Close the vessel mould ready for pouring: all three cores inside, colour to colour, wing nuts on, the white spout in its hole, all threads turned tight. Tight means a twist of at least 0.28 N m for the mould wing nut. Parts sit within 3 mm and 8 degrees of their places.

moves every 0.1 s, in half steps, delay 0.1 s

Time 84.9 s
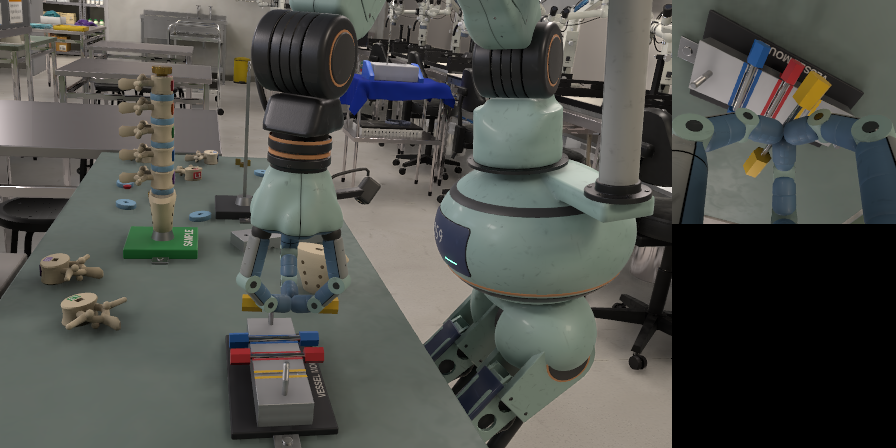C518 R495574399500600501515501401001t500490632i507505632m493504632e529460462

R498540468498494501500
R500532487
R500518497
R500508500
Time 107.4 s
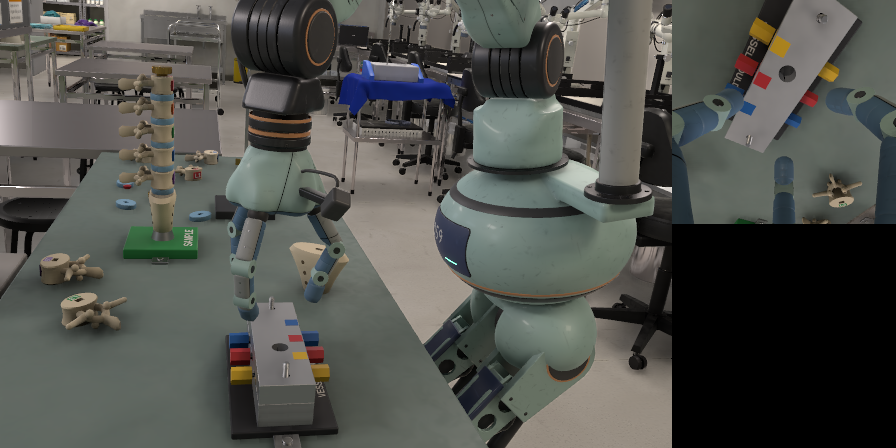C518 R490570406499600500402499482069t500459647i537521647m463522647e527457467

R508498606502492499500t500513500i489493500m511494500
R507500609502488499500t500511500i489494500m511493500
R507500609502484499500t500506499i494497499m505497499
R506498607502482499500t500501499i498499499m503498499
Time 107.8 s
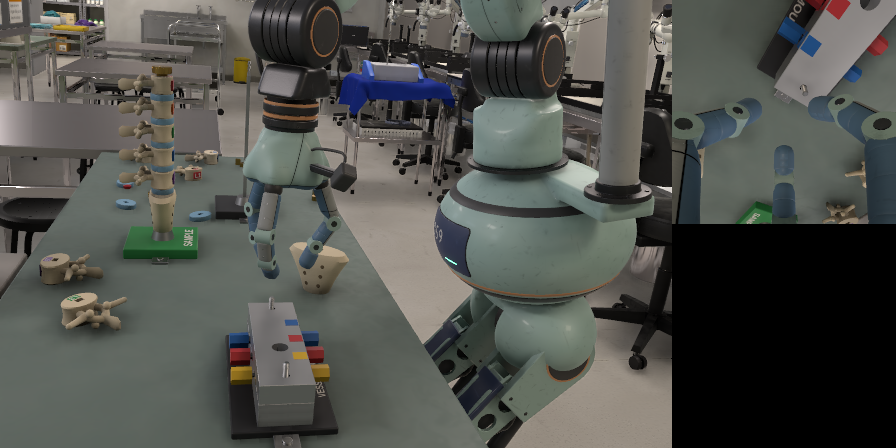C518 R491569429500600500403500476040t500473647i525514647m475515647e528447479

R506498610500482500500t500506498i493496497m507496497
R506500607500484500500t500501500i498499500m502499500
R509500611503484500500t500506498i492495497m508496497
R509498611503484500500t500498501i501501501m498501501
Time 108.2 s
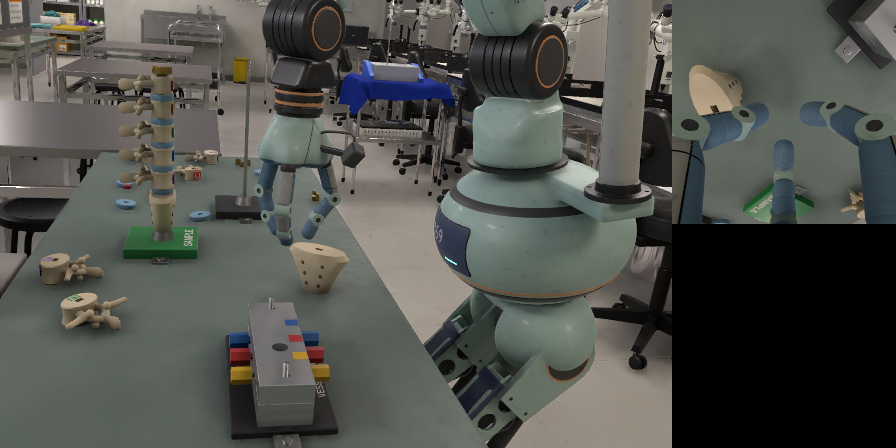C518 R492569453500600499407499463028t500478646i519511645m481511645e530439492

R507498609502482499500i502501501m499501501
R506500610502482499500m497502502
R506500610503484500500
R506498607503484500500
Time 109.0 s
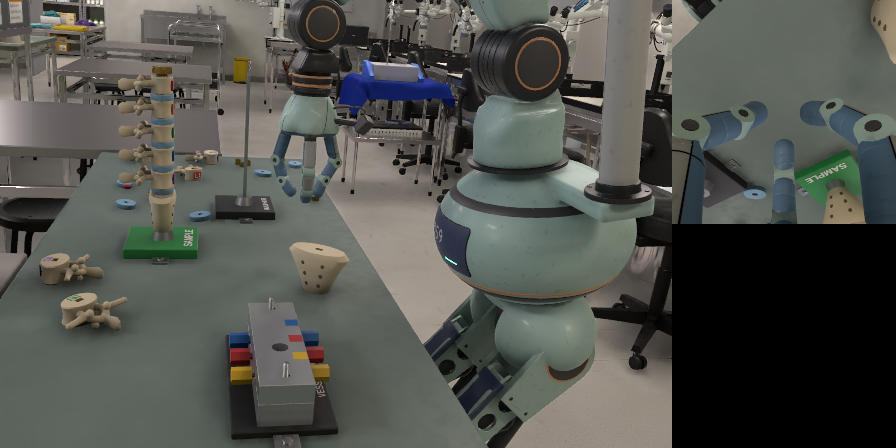C518 R494569501500600499420499440031t500477646i520511646m480512647e536431513

R506500610503484500500
R504500609502482499500
R504500612502482499500
R500500610503484500500
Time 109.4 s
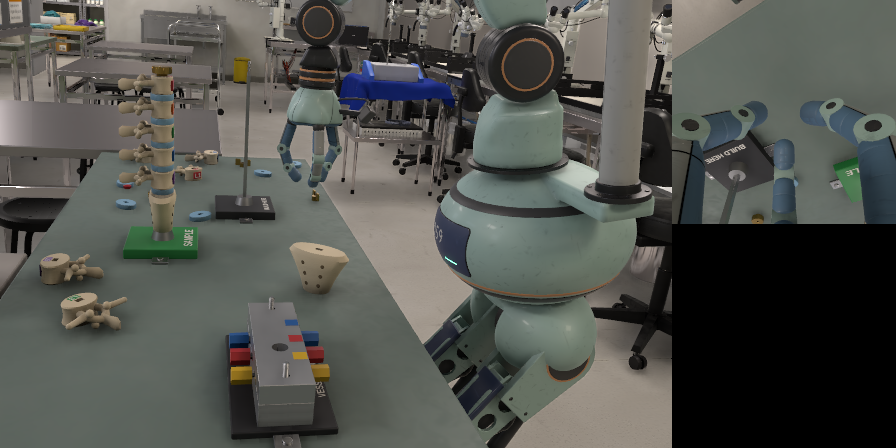C518 R496569528500600499429499429031t500477646i520511646m480512647e536430523

R496500611503484500500
R490500610502482499500
R483502608502482499500
R468500604503484500500
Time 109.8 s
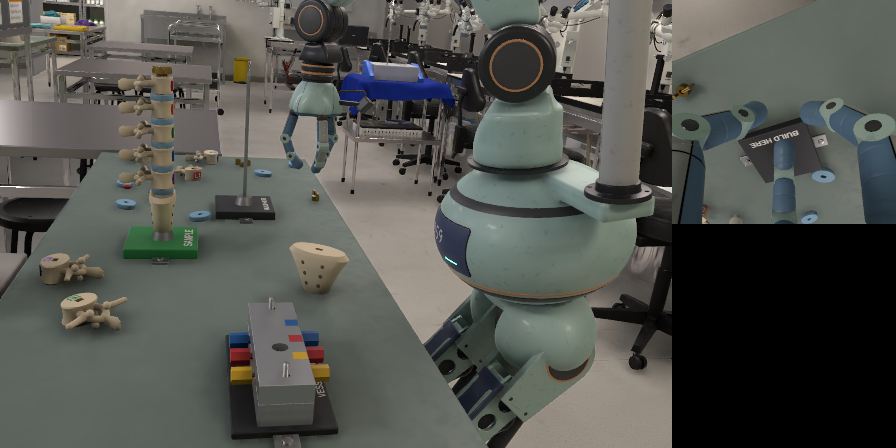C518 R495569550500600499438499422031t500477646i520511646m480512647e534432530

R454500600503484500500
R450502598502482499500
R449502597502482499500
R449500597503484500500
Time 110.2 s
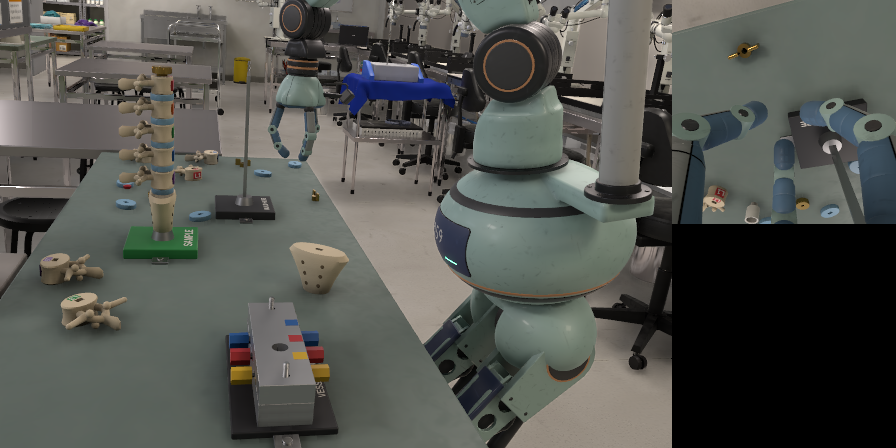C518 R486569572500600499449500414031t500477646i520511646m480512647e527437541

R450500598501484502500
R450500598501482502500
R452500597503484500500
R450500598503484500500
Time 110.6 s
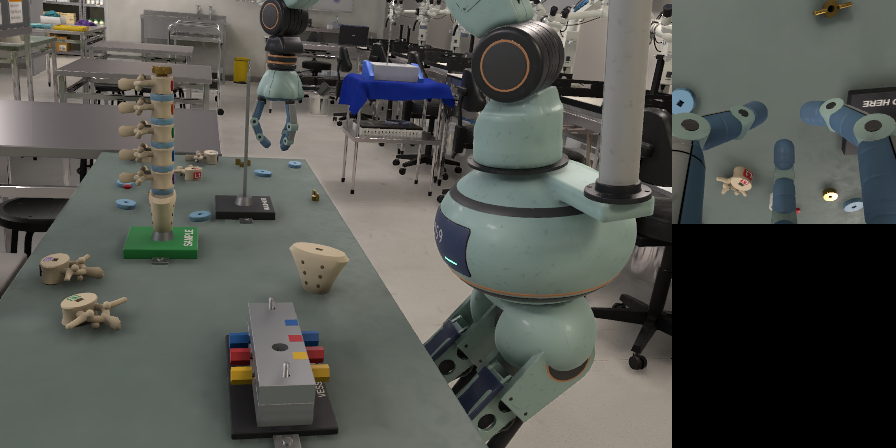C518 R474569593500600500461500408031t500477646i520511646m480512647e520446552

R451502600500482500500
R453502596500484500500
R450500598501484502500
R450502598501484502500
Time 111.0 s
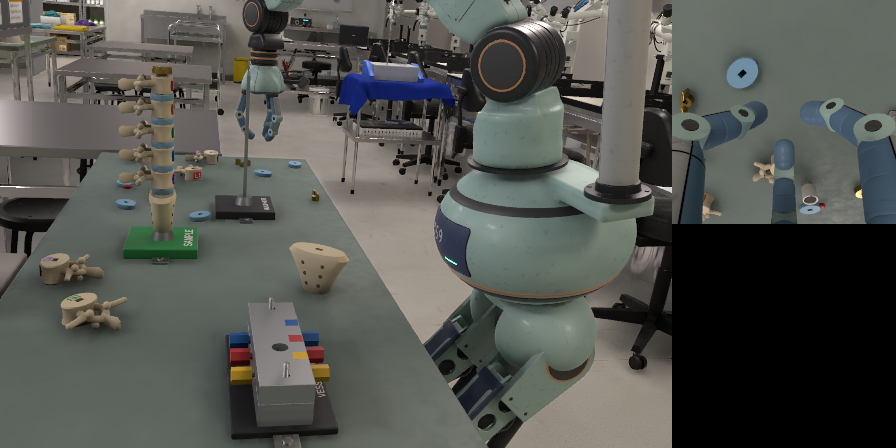C518 R463569615501600499473500404031t500477646i520511646m480512647e514458565

R452506594501484502500
R456522589501484502500
R461538579501488502500
R474552554501492502500
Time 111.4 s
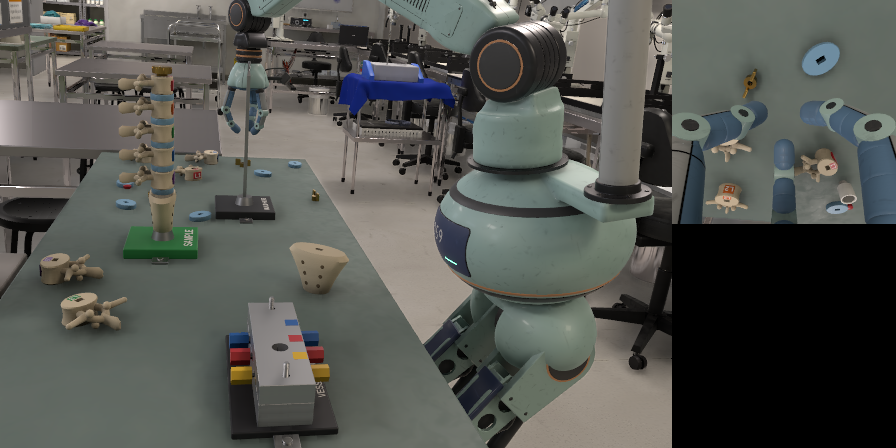C518 R452572638501600499486499401031t500477646i520511646m480512647e508487581

R487556526502494503500
R492544509
R497528502
R498512501
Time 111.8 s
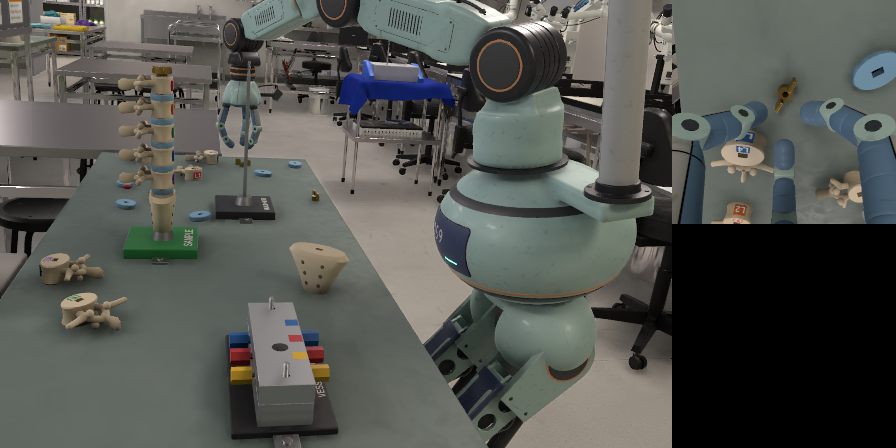C518 R449582643500600500490500401031t500477646i520511646m480512647e507497584

R500504500
hold
R500500500
hold
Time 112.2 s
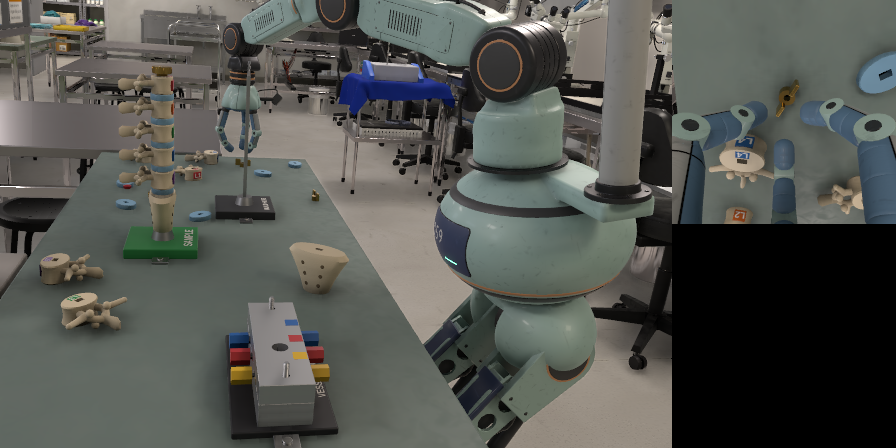C518 R449583643500600500490500401031t500477646i520511646m480512647e507497584

R503506500
R504512499
R507520499499502498500
R509530498
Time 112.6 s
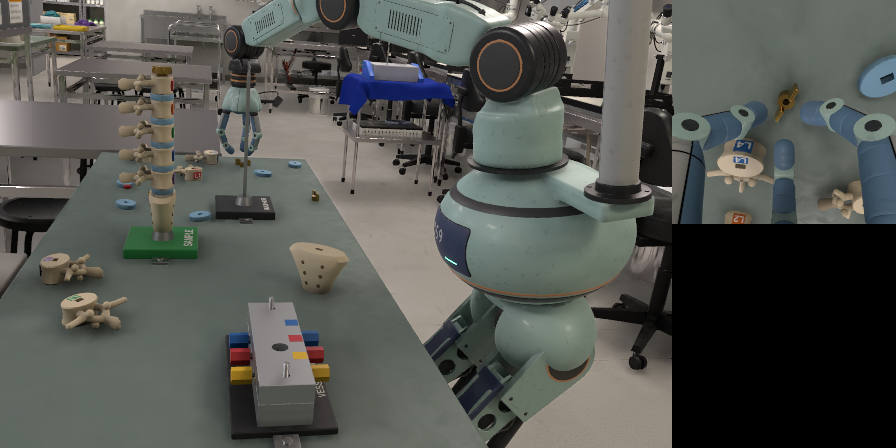C518 R449585643500600500489500401031t500477646i520511646m480512647e507497584

R506532498
R502528499
R500520500
R500512500
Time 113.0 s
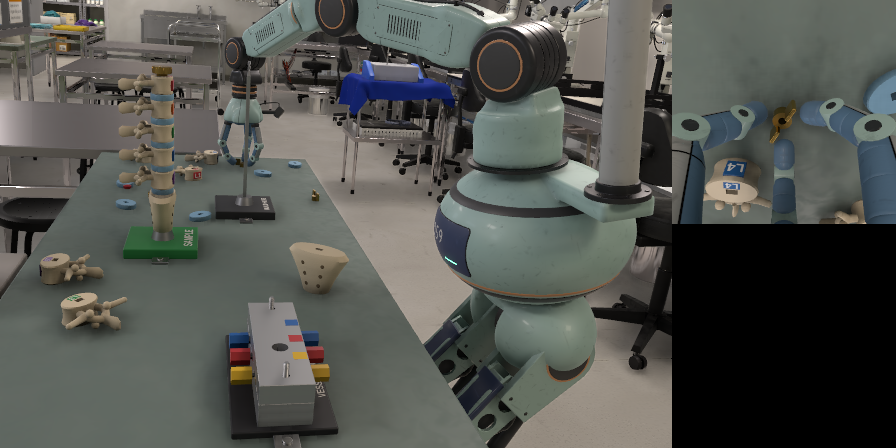C518 R450592643501600500489500401031t500477646i520511646m480512647e507501585

R500506500
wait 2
Rt500505500i496498500m504498500
hold
Rt500505500i496498500
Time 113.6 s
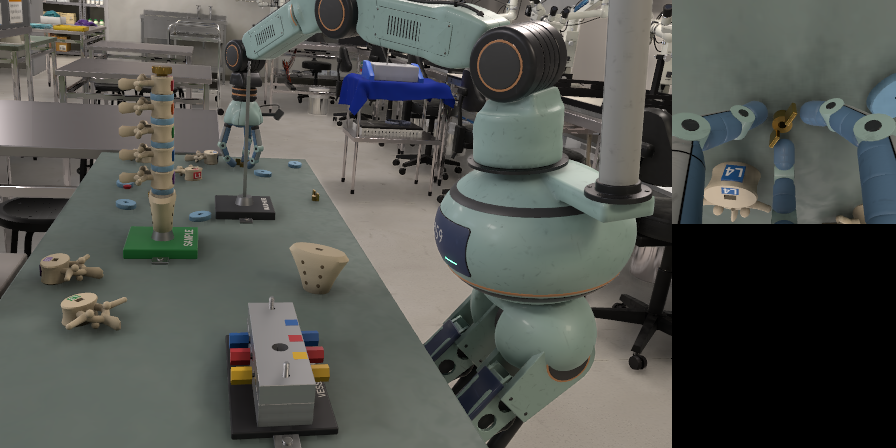C518 R450592643500600500489500401029t500477646i520511646m480512646e507501585

Rt500505500i496498500m504498500
Ri496498500m503498500
Rt500505500i496498500m503498500
Rt500505500i496497500m504498500
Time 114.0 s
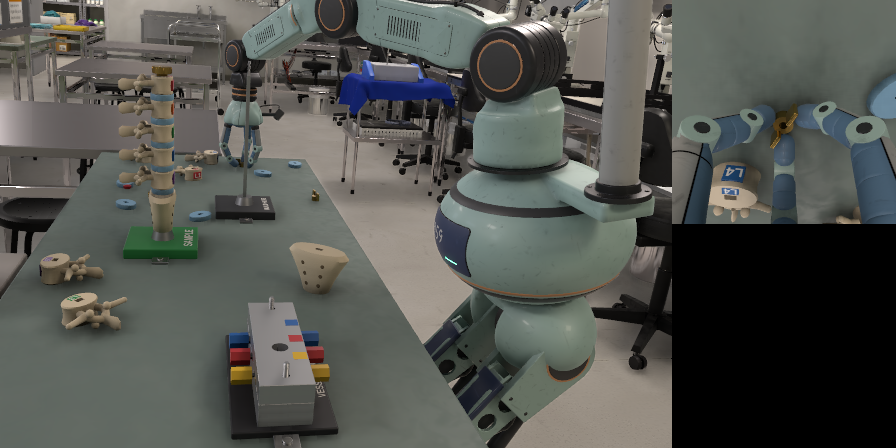C518 R450592643500600500489500401018t500484646i515509646m485509646e507501585

Rt500499500i500499500m504497500
Rm504497500
Rm505496499
Rm505497500
Rt500503499i497499499m502499499
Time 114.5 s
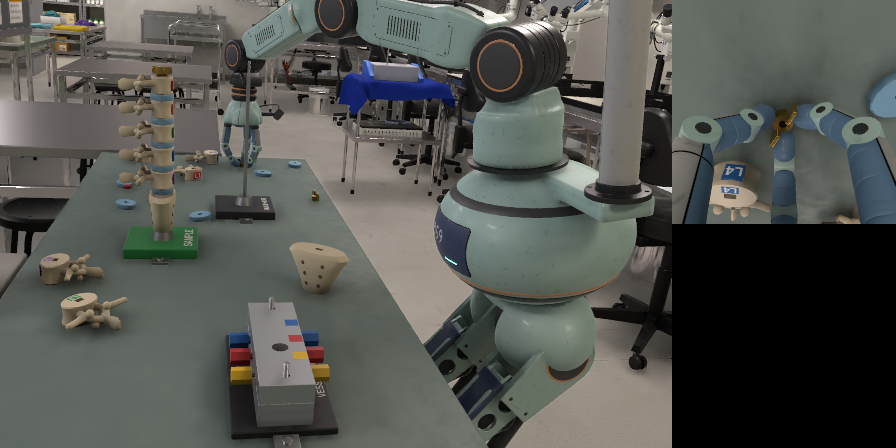C518 R450592643500600500489500401015t500483647i514508647m489507647e507501585

Rt500507498i493496497m505497497
Rt500509496i491495495m507495495
R501496502t500507497i492495496
R502482499
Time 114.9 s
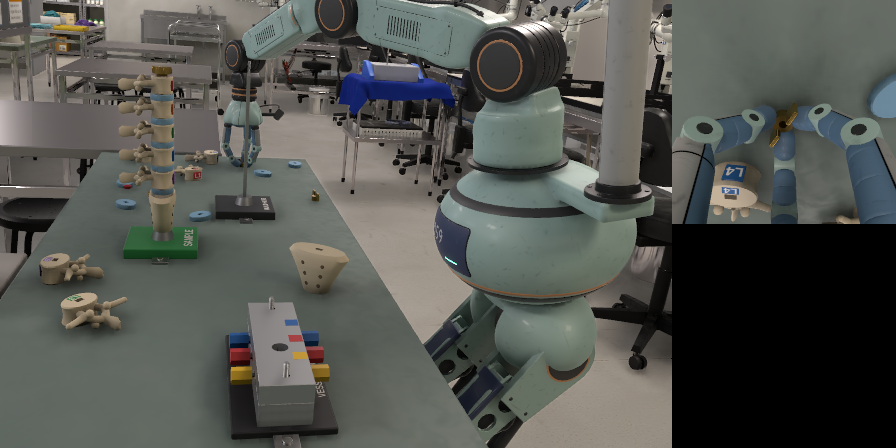C518 R450592643500600500489500401012t500485647i512507646m490507646e507501585

R502456499
R502428496i494495497
R506412485500498500500
R517410464500494500500
